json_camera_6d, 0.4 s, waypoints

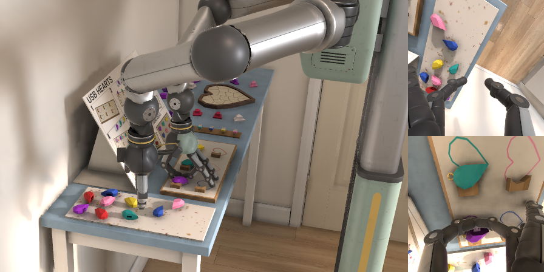R -62 121 1681, 1 93 36, 97 8 -21, 0, tips 0 -9 129, 23 92 138, 0 5 131, -23 91 138. L -150 142 1398, -6 87 49, 18 49 -85, 33, tips 0 26 145, 23 -102 129, 0 -25 146, -23 -103 129. Base. Camera 1669, 5 -90 -44
{"right": {"position": [-0.062, 0.121, 1.681], "rotation": [0.223, -0.356, 0.907, 0.975, 0.076, -0.210], "gripper": 0.000, "thumb": [0.000, -0.009, 0.129], "index": [0.023, 0.092, 0.138], "middle": [0.000, 0.005, 0.131], "ring": [-0.023, 0.091, 0.138]}, "left": {"position": [-0.150, 0.142, 1.398], "rotation": [0.982, -0.035, 0.186, 0.180, 0.488, -0.854], "gripper": 0.033, "thumb": [0.000, 0.026, 0.145], "index": [0.023, -0.102, 0.129], "middle": [0.000, -0.025, 0.146], "ring": [-0.023, -0.103, 0.129]}, "base": [0.000, 0.000, 0.000]}

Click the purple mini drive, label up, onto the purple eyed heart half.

{"right": {"position": [-0.064, 0.126, 1.671], "rotation": [0.223, -0.354, 0.908, 0.975, 0.077, -0.210], "gripper": 0.000, "thumb": [0.000, 0.009, 0.115], "index": [0.023, 0.087, 0.141], "middle": [0.000, -0.021, 0.106], "ring": [-0.023, 0.087, 0.140]}, "left": {"position": [-0.150, 0.142, 1.398], "rotation": [0.982, -0.035, 0.186, 0.180, 0.487, -0.855], "gripper": 0.032, "thumb": [0.000, 0.026, 0.145], "index": [0.023, -0.102, 0.130], "middle": [0.000, -0.023, 0.146], "ring": [-0.023, -0.103, 0.129]}, "base": [0.000, 0.000, -0.001]}
